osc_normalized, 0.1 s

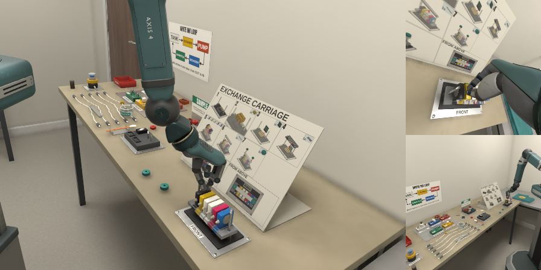R 171 -490 99, 0 0 -100, 19 -98 0, 0, tips 14 40 124, 18 51 125, 7 46 60. Base. Camera -479 -528 541, 90 8 -42, 12 -99 7

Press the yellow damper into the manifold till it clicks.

[-0.007, -0.005, -0.014, 0.000, 0.001, -0.006, 1.00, 0.000, 0.000, 0.000, 0.000, 0.000, 0.000, 0.000, -0.003, 0.011, 0.000, 0.000, 0.000]
